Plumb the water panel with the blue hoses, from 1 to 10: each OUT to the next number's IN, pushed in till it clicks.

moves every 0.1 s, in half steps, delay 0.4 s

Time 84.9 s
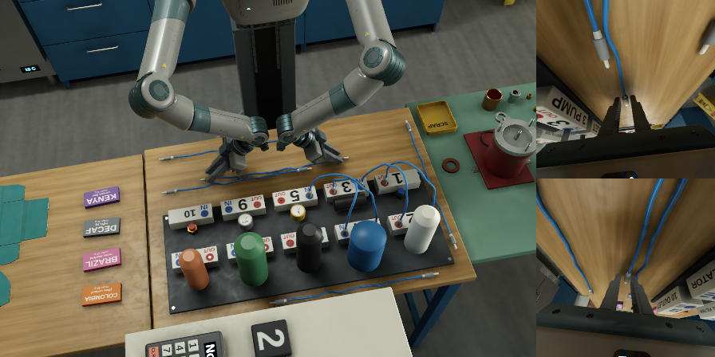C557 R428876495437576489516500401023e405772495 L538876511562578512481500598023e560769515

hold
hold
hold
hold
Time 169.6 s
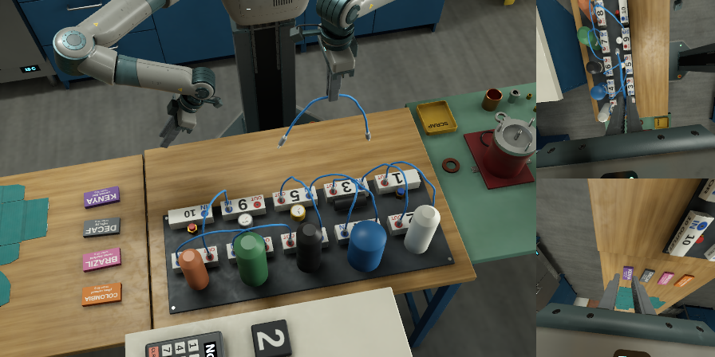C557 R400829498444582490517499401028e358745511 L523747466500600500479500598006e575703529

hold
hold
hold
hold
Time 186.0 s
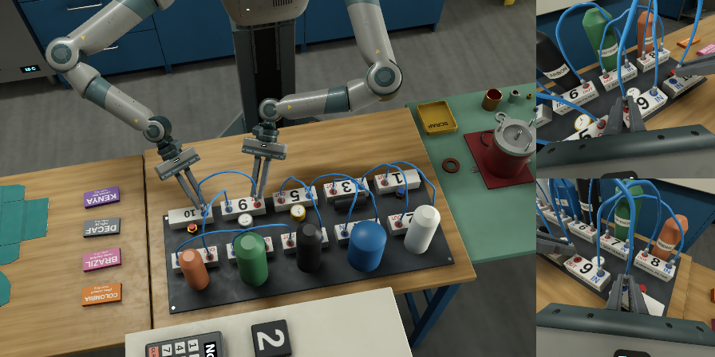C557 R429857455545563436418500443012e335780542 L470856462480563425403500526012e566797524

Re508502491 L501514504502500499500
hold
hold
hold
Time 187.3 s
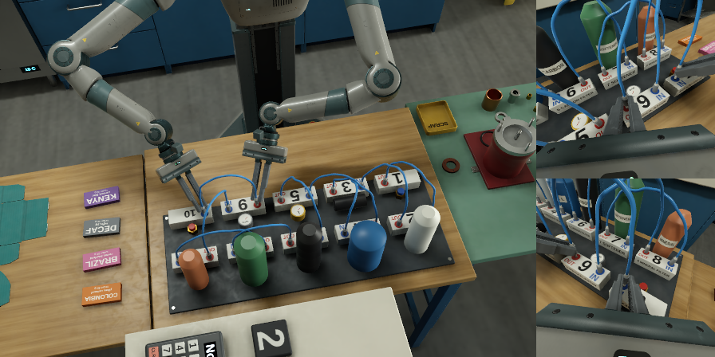C557 R429860454545563436418500443012e335782542 L470860461480563425403500526012e566799525

hold
R501512502503500501500 L503512503504500499500
R499520503503502503500 L503520503
R499528504505502503500 L503530503506500498500
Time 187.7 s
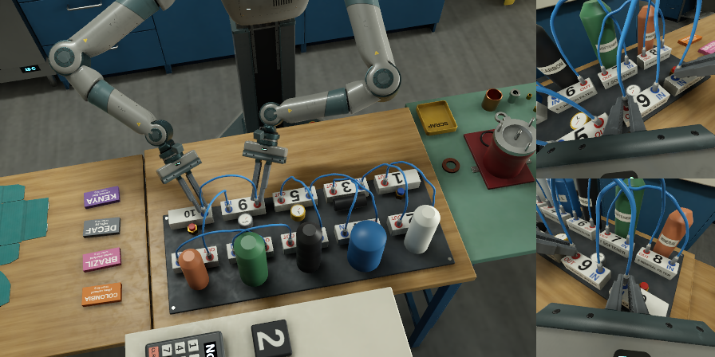C557 R429861455545563436418500443012e336783542 L470860462479562424403500526012e566800525

R497538505508502504500 L506538504508498499500
R497544505 L506542504510498499500e492506501
R496548506510500505500 L506550504
R496554506 L506554504511500496500
R496558506513500506500 L506558504513500496500
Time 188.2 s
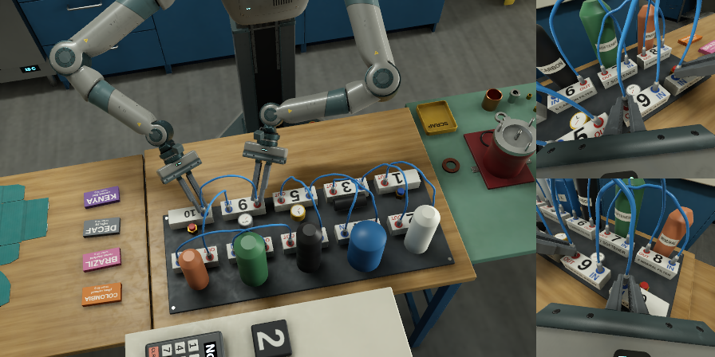C557 R429862455544563436418500443012e336784541 L470862462480562425404500526012e565801526

R496558506
R497550505e511498482 L507548502
R499530503508500504500 L505532503510500497500
R501512502505500503500 L503514501506500498500
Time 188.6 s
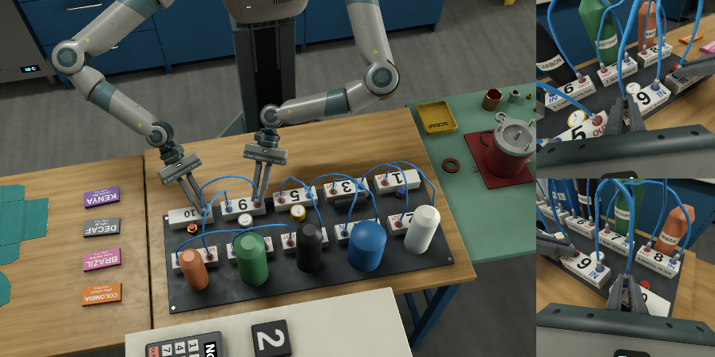C557 R429863455545562436418500443012e337785541 L470864462479562424403499526012e565802526

R503500501503500501500 L502502499504500499500
R503492501500500500500 L500492500502500499500
R503490501 L500490500500500500500
hold
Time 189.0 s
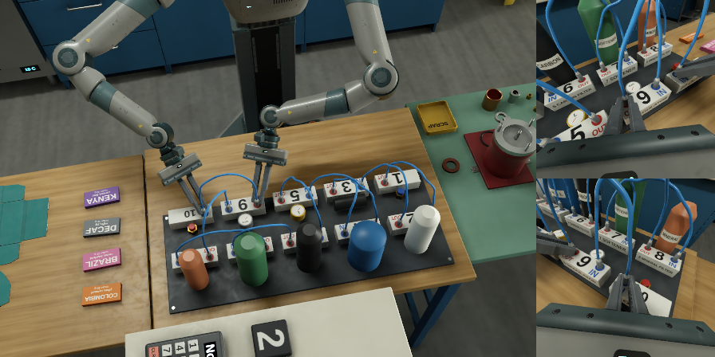C557 R429864455545563436418500443012e337785541 L470864462480562424403500526012e565802526

hold
hold
hold
R504490501498500501516 L502490499498500501516
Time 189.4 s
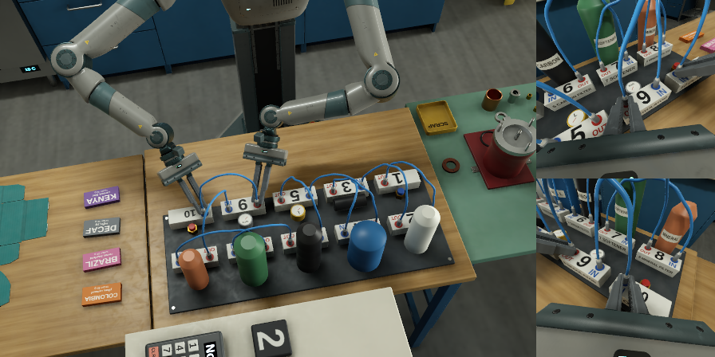C557 R429864455544563436418500443012e336784541 L470864462480563425403500526012e565802526

hold
hold
R499502504
R494496508 L503494510e501494497
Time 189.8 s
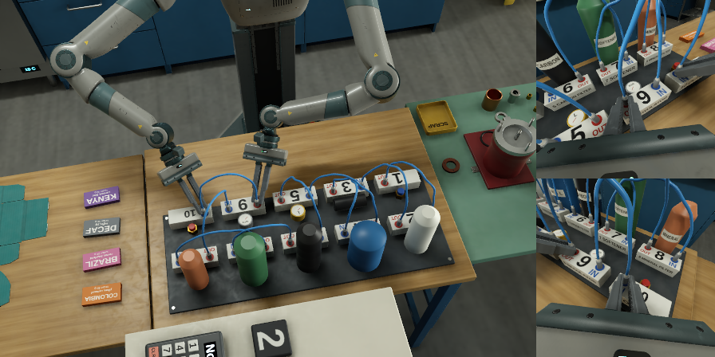C557 R429864455544563437418500443012e336784541 L470864462480563425403500526012e565802526

R487484519 L506480525e510490497
R478466535 L512460549e520484498
R467450553 L519442572e532482500
R459438563499500498532 L524428587500500500532e536480501
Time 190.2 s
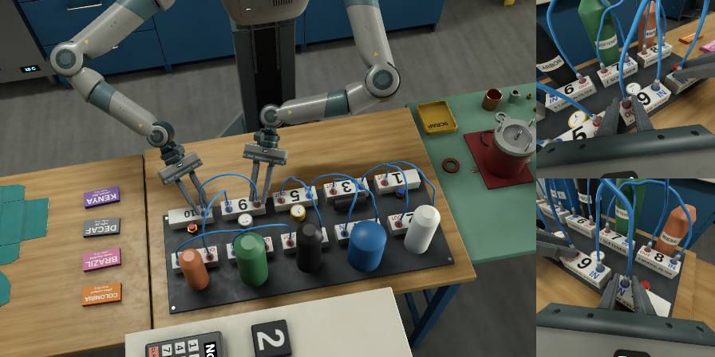C557 R430863455544563436418500443028e336784541 L470863462480563425403500526028e566801526

R455434569 L526422593e534480502
R456436567 L525426591e528482502
R462442558500500500500 L522434581e521484500
R469454548 L519446565e514486498
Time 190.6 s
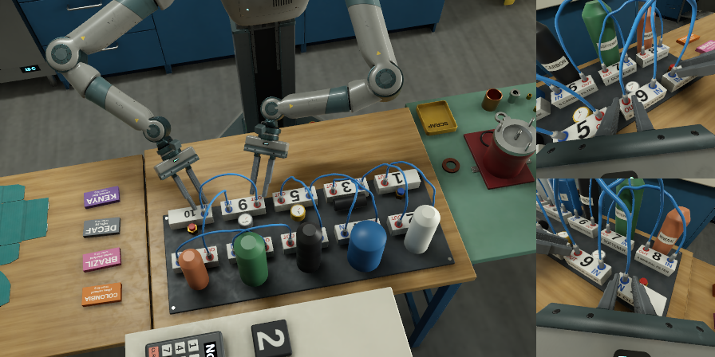C557 R426859459544563436418500443028e333780545 L471858467480562425403500526028e568800526

R476466537 L516458550e510490499
R485476526 L510472532e506492498
L506484519
hold
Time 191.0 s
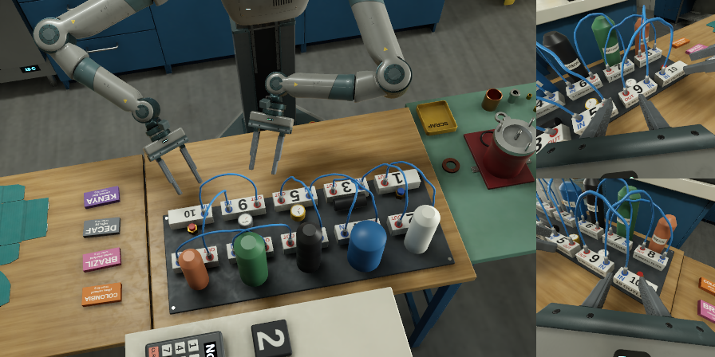C557 R419849469544562436418500443060e325771555 L475846481479562425404500526060e573797526

hold
hold
hold
hold
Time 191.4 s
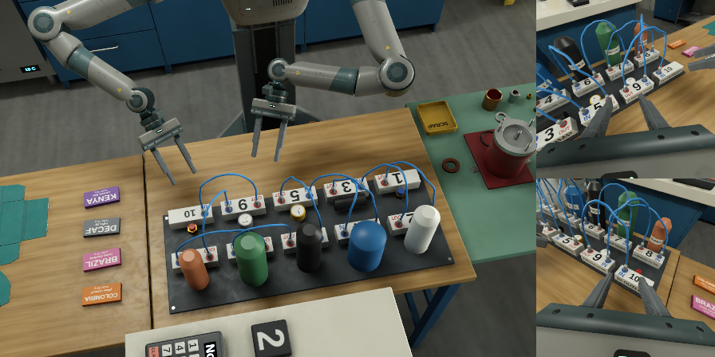C557 R416844473544563436418500443060e322767560 L477841488479563425403500526060e575795526

hold
hold
hold
hold
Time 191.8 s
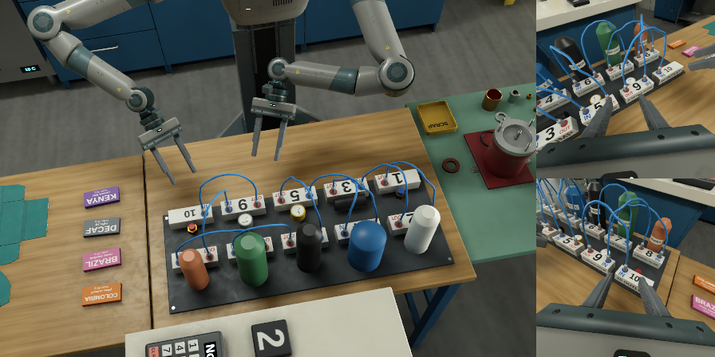C557 R416844474544563436418500443060e322766560 L477841488480563425403500526060e575795526

hold
hold
hold
hold
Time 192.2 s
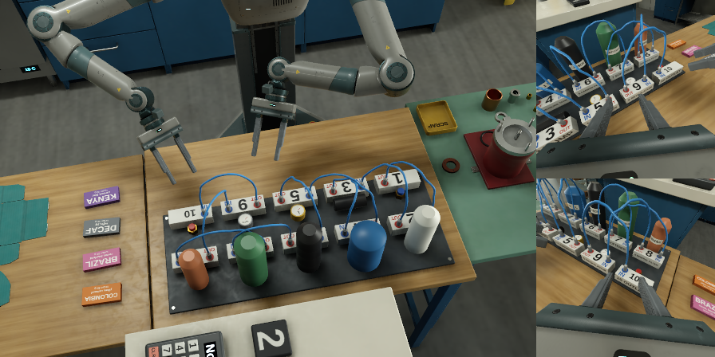C557 R416844474544563436418500443060e322766560 L477841488480563425403500526060e575795526

done
